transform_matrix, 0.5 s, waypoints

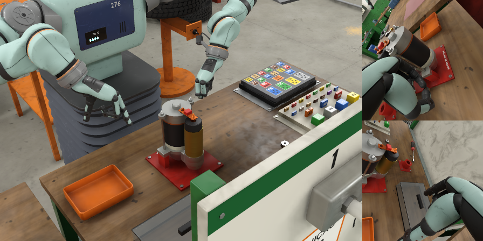R 454 -212 260, 0 0 -100, 76 65 0, 60, tips 13 -11 103, 13 88 104, 5 37 63. L 372 135 128, 1 0 -100, -39 92 0, 1, tips 15 -28 91, 16 -47 92, 6 -37 53. Base. Camera 1133 -520 795, -64 48 -60, 62 79 -3
right matrix: -0.647 0.762 0.001 0.454 0.762 0.647 0.003 -0.212 0.002 0.003 -1.000 0.260; gripper: 0.060; thumb: 0.013 -0.011 0.103; index: 0.013 0.088 0.104; middle: 0.005 0.037 0.063
left matrix: -0.919 -0.394 0.005 0.372 -0.394 0.919 0.003 0.135 -0.006 0.000 -1.000 0.128; gripper: 0.001; thumb: 0.015 -0.028 0.091; index: 0.016 -0.047 0.092; middle: 0.006 -0.037 0.053
base: 0.000 0.000 0.000

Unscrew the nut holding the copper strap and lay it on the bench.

right matrix: -0.647 0.762 0.001 0.454 0.762 0.647 0.002 -0.212 0.001 0.002 -1.000 0.260; thumb: 0.013 -0.010 0.103; index: 0.013 0.089 0.104; middle: 0.005 0.037 0.062
left matrix: -0.936 -0.351 0.003 0.349 -0.351 0.936 -0.001 0.162 -0.003 -0.002 -1.000 0.026; gripper: 0.000; thumb: 0.015 -0.031 0.089; index: 0.016 -0.043 0.090; middle: 0.006 -0.037 0.055
